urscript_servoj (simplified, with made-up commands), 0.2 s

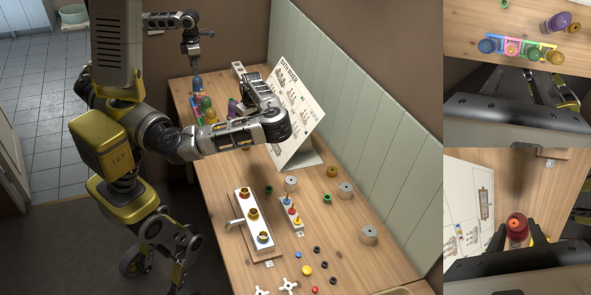R joints 116 50 -115 110 -76 80 158, 415 -217 170, 0 0 -100, -97 23 0, 45. L joints 113 30 -94 90 110 -98 -155, 452 114 282, 0 0 -100, -58 -81 0, 60. Torso joints 408. Base. Camera -417 -860 1076, 52 50 -69, 67 -74 -3
right: servoj([2.0244, 0.8771, -2.0138, 1.9258, -1.3311, 1.3975, 2.7637])
right: rq_move(151)
left: servoj([1.9739, 0.5209, -1.6383, 1.5718, 1.9203, -1.7044, -2.7030])
left: rq_move(117)
set_torso([0.408])
set_base([0.000, 0.000, 0.0000])

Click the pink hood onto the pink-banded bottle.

right: servoj([2.0639, 0.7143, -1.9487, 1.8328, -1.2246, 1.4437, 2.8258])
right: rq_move(163)
left: servoj([2.0883, 0.5553, -1.5893, 1.6690, 2.0469, -1.7726, -2.5092])
set_base([0.000, 0.000, 0.0004])
